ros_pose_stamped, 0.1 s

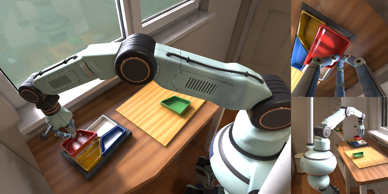R 572 288 906, -10 1 -100, 99 -11 -10, 0, tips 0 -9 146, 5 5 145, -5 5 146. Base. Camera 68 443 1505, 41 -57 -71, -85 -52 -8
pose: {position: {x: 0.5715, y: 0.2881, z: 0.9058}, orientation: {x: -0.745, y: -0.665, z: 0.032, w: 0.035}}
gripper: {position: 0.0000}
thumb: {thumb_x: 0.0000, thumb_y: -0.0094, thumb_z: 0.1457}
index: {index_x: 0.0052, index_y: 0.0047, index_z: 0.1452}
middle: {middle_x: -0.0046, middle_y: 0.0047, middle_z: 0.1458}
base: {forward: 0.0000, left: 0.0000, turn_left: 0.000}

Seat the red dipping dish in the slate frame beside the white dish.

pose: {position: {x: 0.5714, y: 0.2878, z: 0.9062}, orientation: {x: -0.745, y: -0.665, z: 0.032, w: 0.039}}
gripper: {position: 0.0368}
thumb: {thumb_x: 0.0000, thumb_y: 0.0189, thumb_z: 0.1257}
index: {index_x: -0.0255, index_y: -0.0146, index_z: 0.1148}
middle: {middle_x: 0.0263, middle_y: -0.0156, middle_z: 0.1147}
